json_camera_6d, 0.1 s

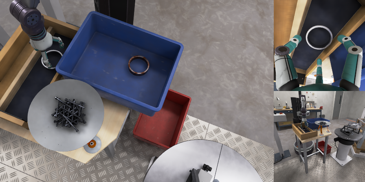R -340 -147 866, -7 36 93, 93 36 -7, 94, tips 0 -54 123, 47 27 124, -46 27 124. Camera 1647, 7 -36 -93
{"arm": {"position": [-0.340, -0.147, 0.866], "rotation": [0.363, -0.861, 0.357, 0.929, 0.362, -0.072], "gripper": 0.094, "thumb": [0.000, -0.054, 0.123], "index": [0.047, 0.027, 0.124], "middle": [-0.046, 0.027, 0.124]}}

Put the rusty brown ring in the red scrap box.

{"arm": {"position": [-0.336, -0.157, 0.840], "rotation": [0.363, -0.861, 0.358, 0.929, 0.362, -0.073], "gripper": 0.119, "thumb": [0.000, -0.069, 0.123], "index": [0.060, 0.035, 0.124], "middle": [-0.059, 0.035, 0.124]}}
